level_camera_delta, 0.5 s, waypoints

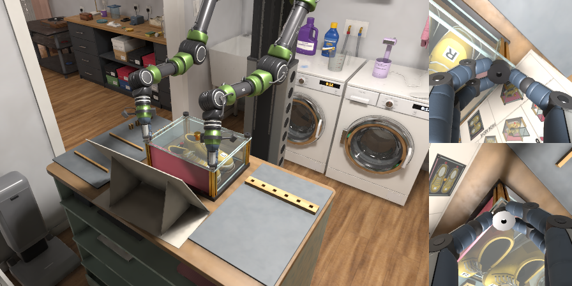R -274 722 1129, -1 100 3, -17 -3 98, 16, tips 0 -16 144, 12 15 146, -12 19 146. L -6 721 946, 0 100 3, -1 3 -100, 16, tips 0 17 144, 12 -18 146, -12 -13 146. Base. Camera 1748, 0 55 83, 100 0 0

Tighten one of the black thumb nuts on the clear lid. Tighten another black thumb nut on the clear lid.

R502500502501517499484t500519492i500487495m500482493 L500499500500519500485t500482493i500520492m500511496 B500500500
